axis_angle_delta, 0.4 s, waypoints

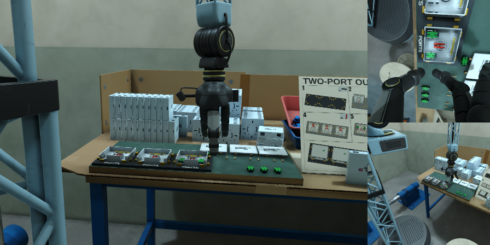R 556 -81 85, -5 -6 -100, 93 37 -6, 17, tips 0 -21 176, 30 124 158, 0 19 178, -30 125 157. Base. Camera -257 -421 339, 86 46 -21, 47 -88 1

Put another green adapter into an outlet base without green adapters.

position: 2.5 -7.9 -0.6; rotation: 0.87 -0.43 -0.25 3.7; gripper: 1.6; thumb: 0.0 0.0 0.0; index: 0.0 0.2 -0.1; middle: 0.0 0.0 0.0; ring: 0.0 0.0 0.0
base: 0.0 0.0 0.0
